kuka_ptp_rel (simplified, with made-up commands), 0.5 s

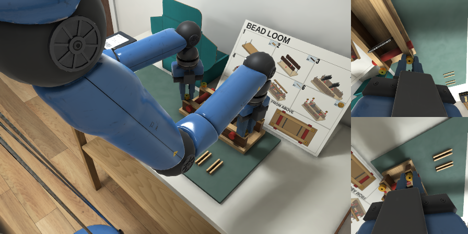R joints -1 20 83 0 -104 106, 558 -204 96, 0 0 -100, -97 26 0, 19. L joints -21 26 74 0 -100 -107, 558 32 96, 0 0 -100, -79 61 0, 19. Torso joints 785. Base. Camera -16 -481 734, 51 51 -69, 70 -72 -1

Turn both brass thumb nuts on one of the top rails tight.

R: PTP_REL {A1 -0.11, A2 0.13, A3 -0.04, A4 0.07, A5 -0.38, A6 50.93}
R: GRIP(34.5)
L: PTP_REL {A1 -0.08, A2 0.17, A3 -0.32, A4 -0.18, A5 0.07, A6 -50.52}
L: GRIP(34.4)
